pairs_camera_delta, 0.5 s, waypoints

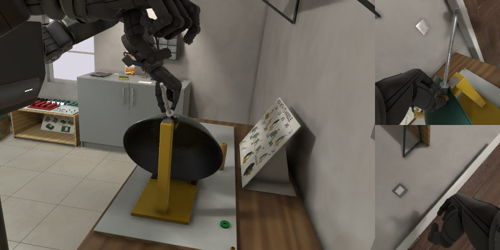R -8 -90 344, 57 80 18, 81 -50 -30, 10, tips 14 23 90, 14 56 92, 5 36 62, -9 34 55, -18 33 50. L -56 -44 776, -8 94 33, -96 -16 22, 2, tips 13 -29 105, 14 -50 106, 5 -38 52, -8 -35 47, -18 -35 43. Base. Camera 538, 8 -94 -33

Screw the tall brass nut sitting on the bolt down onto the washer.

R: position x=+0 y=+0 z=+0 thumb thumb_x=+0 thumb_y=+0 thumb_z=+0 index index_x=+0 index_y=+0 index_z=+0 middle middle_x=+0 middle_y=+0 middle_z=-1 ring ring_x=+0 ring_y=+0 ring_z=+0 little little_x=+0 little_y=+0 little_z=-1 | L: position x=-1 y=-1 z=+0 rotation rx=+4.0 ry=-46.6 rz=-16.3 grip=+2 thumb thumb_x=+0 thumb_y=+1 thumb_z=+0 index index_x=+0 index_y=-1 index_z=+0 middle middle_x=+0 middle_y=+1 middle_z=+4 ring ring_x=+0 ring_y=+0 ring_z=+1 little little_x=+1 little_y=+1 little_z=+1 | base forward=+0 left=+0 turn_left=+0.0
